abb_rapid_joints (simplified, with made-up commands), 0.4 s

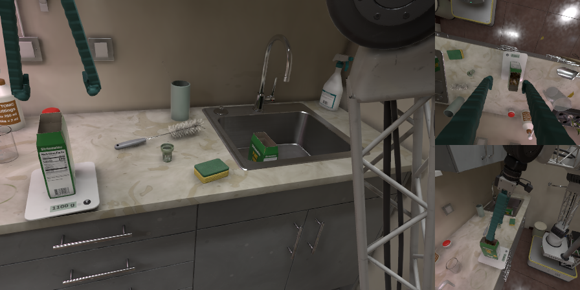R joints -54 13 66 -14 88 48, 600 582 1222, 31 2 -95, -9 100 0, 112. Torso joints 178. Camera -115 461 1471, 81 -30 -50, -31 -95 8
MoveAbsJ [-54.0,13.4,66.4,-13.5,88.5,47.9], v10, fine, tool0;
g_MoveTo 111.9;
Set_torso [177.6];

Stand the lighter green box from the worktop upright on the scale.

Stop;
